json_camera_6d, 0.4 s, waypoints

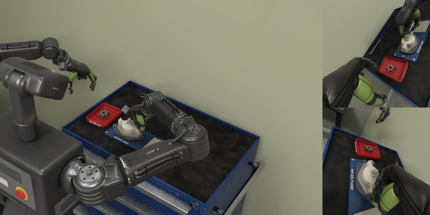R -90 81 1725, -6 81 58, -39 -56 73, 1, tips 18 34 106, 20 58 108, 6 43 71, -10 41 63, -21 39 57. L -324 -77 1775, -5 81 59, -91 21 -36, 73, tips 15 -3 124, 24 -90 125, 7 -91 125, -10 -40 66, -22 -39 60. Base. Camera 2111, 6 -80 -59
{"right": {"position": [-0.090, 0.081, 1.725], "rotation": [-0.920, 0.182, -0.347, -0.387, -0.559, 0.733], "gripper": 0.001, "thumb": [0.018, 0.034, 0.106], "index": [0.020, 0.058, 0.108], "middle": [0.006, 0.043, 0.071], "ring": [-0.010, 0.041, 0.063], "little": [-0.021, 0.039, 0.057]}, "left": {"position": [-0.324, -0.077, 1.775], "rotation": [0.418, 0.550, -0.723, -0.907, 0.209, -0.365], "gripper": 0.073, "thumb": [0.015, -0.003, 0.124], "index": [0.024, -0.090, 0.125], "middle": [0.007, -0.091, 0.125], "ring": [-0.010, -0.040, 0.066], "little": [-0.022, -0.039, 0.060]}, "base": [0.000, 0.000, 0.000]}

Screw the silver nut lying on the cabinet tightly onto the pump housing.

{"right": {"position": [-0.090, 0.082, 1.724], "rotation": [-0.978, -0.165, 0.126, 0.198, -0.565, 0.801], "gripper": 0.000, "thumb": [0.018, 0.043, 0.102], "index": [0.020, 0.049, 0.103], "middle": [0.006, 0.043, 0.066], "ring": [-0.010, 0.041, 0.059], "little": [-0.021, 0.039, 0.054]}, "left": {"position": [-0.325, -0.077, 1.775], "rotation": [0.418, 0.550, -0.723, -0.907, 0.210, -0.364], "gripper": 0.072, "thumb": [0.015, -0.002, 0.124], "index": [0.024, -0.090, 0.126], "middle": [0.007, -0.091, 0.125], "ring": [-0.010, -0.040, 0.066], "little": [-0.021, -0.039, 0.059]}, "base": [0.000, 0.000, 0.000]}
